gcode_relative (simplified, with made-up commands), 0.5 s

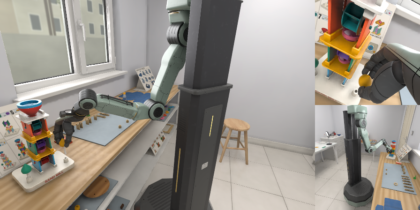R 195 586 135, -8 21 -98, 93 36 0, 29, tips 20 31 149, 30 79 150, 8 79 149, -13 49 72. Base. Camera -619 632 595, 76 -55 -35, -57 -82 4

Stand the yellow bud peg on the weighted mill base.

G91 G1 X-1.9 Y3.2 Z-8.7 A0.0 B0.0 C0.0 S14.5
